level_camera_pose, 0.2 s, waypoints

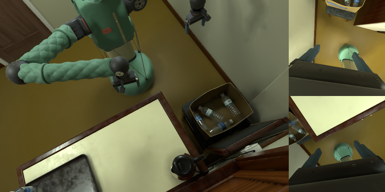R -241 942 424, -5 100 -7, -97 -7 -23, 105. L 161 1010 835, 0 100 -6, -90 -2 -44, 104. Camera 2092, -15 92 36, 99 16 0
R440735356495600493403493477105 L540753459500600494410498456104

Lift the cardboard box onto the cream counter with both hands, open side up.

R449742360495600493403494478102 L546764463500600500411500455104
